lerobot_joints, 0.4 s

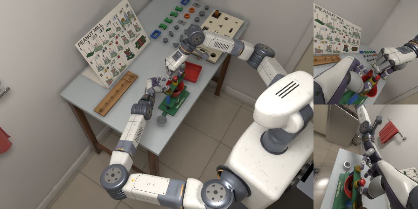R joints 65 41 -52 93 91 -80 -32, 565 -142 215, 0 0 -100, 24 97 0, 18, tips 15 23 124, 15 69 125, 6 44 74, -10 40 66, -22 39 59. L joints 73 32 -90 93 93 -9 58, 577 -90 203, -22 -91 -36, -97 24 0, 16, tips 15 -25 125, 15 -68 125, 6 -43 74, -10 -40 66, -22 -39 60. Torso joints 741. Base. Camera 48 480 1268, 38 -36 -85, -72 -70 -2
{"right_j1.pos": 65.1, "right_j2.pos": 40.7, "right_j3.pos": -51.7, "right_j4.pos": 92.5, "right_j5.pos": 91.3, "right_j6.pos": -79.8, "right_j7.pos": -31.9, "right_grip.pos": 19, "right_thumb_x.pos": 15.4, "right_thumb_y.pos": 23.5, "right_thumb_z.pos": 124.5, "right_index_x.pos": 15.4, "right_index_y.pos": 69.2, "right_index_z.pos": 125.1, "right_middle_x.pos": 6.2, "right_middle_y.pos": 43.5, "right_middle_z.pos": 74.4, "right_ring_x.pos": -9.7, "right_ring_y.pos": 40.3, "right_ring_z.pos": 65.7, "right_little_x.pos": -21.5, "right_little_y.pos": 39.4, "right_little_z.pos": 59.3, "left_j1.pos": 72.5, "left_j2.pos": 31.7, "left_j3.pos": -90.0, "left_j4.pos": 92.7, "left_j5.pos": 92.7, "left_j6.pos": -8.8, "left_j7.pos": 58.3, "left_grip.pos": 17, "left_thumb_x.pos": 14.9, "left_thumb_y.pos": -24.9, "left_thumb_z.pos": 124.7, "left_index_x.pos": 15.1, "left_index_y.pos": -68.2, "left_index_z.pos": 125.2, "left_middle_x.pos": 6.3, "left_middle_y.pos": -43.4, "left_middle_z.pos": 74.5, "left_ring_x.pos": -9.9, "left_ring_y.pos": -39.9, "left_ring_z.pos": 66.4, "left_little_x.pos": -21.6, "left_little_y.pos": -39.2, "left_little_z.pos": 59.9, "t1.pos": 741.3, "forward.pos": 0.0, "left.pos": 0.0, "turn_left.pos": 0.0}

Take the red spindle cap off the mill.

{"right_j1.pos": 64.2, "right_j2.pos": 40.9, "right_j3.pos": -51.8, "right_j4.pos": 92.7, "right_j5.pos": 90.8, "right_j6.pos": -79.0, "right_j7.pos": -32.4, "right_grip.pos": 8, "right_thumb_x.pos": 15.5, "right_thumb_y.pos": 31.3, "right_thumb_z.pos": 124.5, "right_index_x.pos": 15.4, "right_index_y.pos": 63.5, "right_index_z.pos": 125.2, "right_middle_x.pos": 6.1, "right_middle_y.pos": 43.5, "right_middle_z.pos": 73.8, "right_ring_x.pos": -9.7, "right_ring_y.pos": 40.4, "right_ring_z.pos": 65.0, "right_little_x.pos": -21.1, "right_little_y.pos": 39.4, "right_little_z.pos": 58.6, "left_j1.pos": 72.2, "left_j2.pos": 28.9, "left_j3.pos": -90.1, "left_j4.pos": 92.5, "left_j5.pos": 76.2, "left_j6.pos": -8.9, "left_j7.pos": 74.7, "left_grip.pos": 17, "left_thumb_x.pos": 15.2, "left_thumb_y.pos": -25.8, "left_thumb_z.pos": 123.8, "left_index_x.pos": 15.2, "left_index_y.pos": -67.9, "left_index_z.pos": 124.9, "left_middle_x.pos": 6.3, "left_middle_y.pos": -43.2, "left_middle_z.pos": 74.4, "left_ring_x.pos": -9.8, "left_ring_y.pos": -40.0, "left_ring_z.pos": 65.9, "left_little_x.pos": -20.5, "left_little_y.pos": -39.2, "left_little_z.pos": 59.4, "t1.pos": 741.4, "forward.pos": -0.1, "left.pos": 0.0, "turn_left.pos": 0.0}
